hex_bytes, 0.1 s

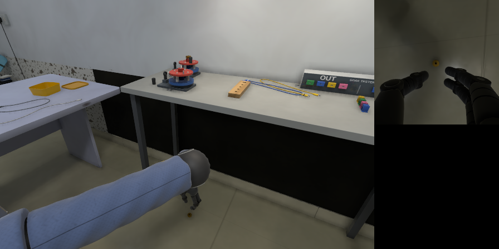R -2 1020 830, 0 100 -1, 77 0 -63, 36, tips 0 -30 177, 15 29 178, -15 29 178. Base. Camera 1152, -1 48 87, 100 2 0

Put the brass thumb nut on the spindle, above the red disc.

7FC7FF85F807803810C3B800800800800800800800800800800800800
